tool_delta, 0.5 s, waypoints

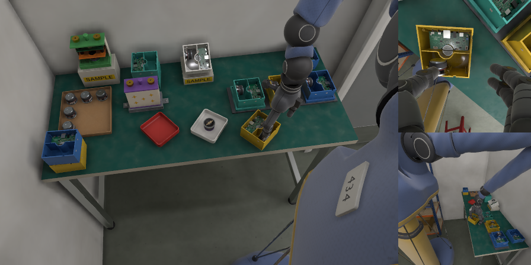R 255 908 600, -2 100 -1, 66 2 75, 99, tips 0 -62 176, 15 59 178, -15 59 178. Base. Camera 980, -1 85 52, 100 1 0

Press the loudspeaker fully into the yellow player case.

R496505527498500500499t500502501i500500500m500500500 B500500500
